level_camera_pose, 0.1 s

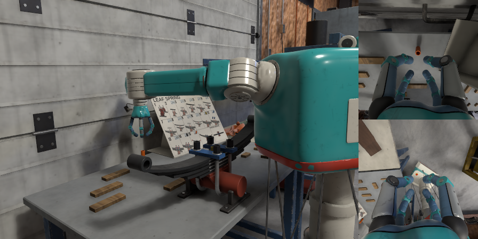R 723 118 1205, 1 100 -1, 3 -1 -100, 30, tips 0 -22 123, 22 0 123, 0 22 123, -22 0 123. L -169 264 1157, 0 100 0, -12 0 99, 32, tips 0 23 122, 22 0 121, 0 -22 121, -22 0 121. Base. Camera 381, 0 17 98, 100 3 0
R681530551501600499503499400030t500500500i500500500m500500500r500500500 L458566539500600500488500599032t500500500i500500500m500500500r500500500 B500500500

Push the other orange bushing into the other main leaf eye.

Rt500501500r499500500 L458569539500600500482500598017t500491497i487500495m500513495r513500495
